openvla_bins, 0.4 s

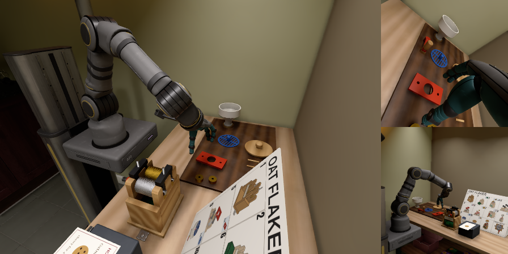R 34 54 564, 3 85 52, 69 -40 60, 75, tips 12 -5 105, 18 83 106, 4 83 106. Base. Camera 453, -2 -86 -51

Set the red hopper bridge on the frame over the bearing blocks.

149 146 159 127 100 112 236 128 128 128 128 128 128 128 128 128 128 128 128
